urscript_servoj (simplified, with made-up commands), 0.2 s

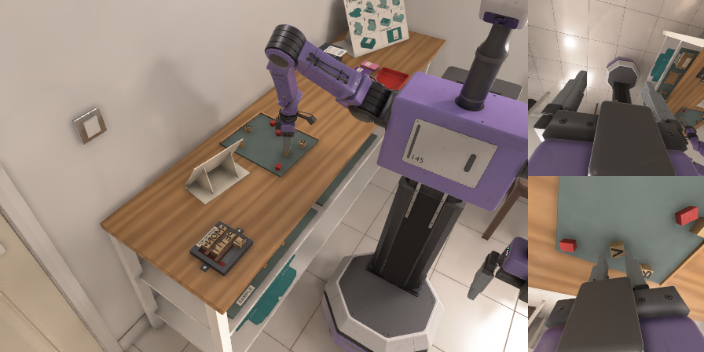R joints 144 42 -84 129 91 -38 -95, 20 -540 61, 1 0 -100, -87 -50 -1, 31. L joints 146 8 26 56 19 -117 55, 573 190 470, 0 0 -100, 0 -100 0, 94. Torso joints 780. Base. Camera 1018 36 1033, -58 -40 -71, -57 82 0
right: servoj([2.5098, 0.7403, -1.4624, 2.2559, 1.5931, -0.6598, -1.6531])
right: rq_move(170)
left: servoj([2.5509, 0.1414, 0.4523, 0.9755, 0.3261, -2.0399, 0.9675])
left: rq_move(0)
set_torso([0.780])
set_base([0.000, 0.000, 0.0000])

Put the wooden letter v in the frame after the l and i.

right: servoj([2.5088, 0.7477, -1.4659, 2.2499, 1.5960, -0.6577, -1.6550])
left: servoj([2.5521, 0.1411, 0.4523, 0.9770, 0.3253, -2.0388, 0.9675])
set_base([0.000, 0.000, 0.0004])
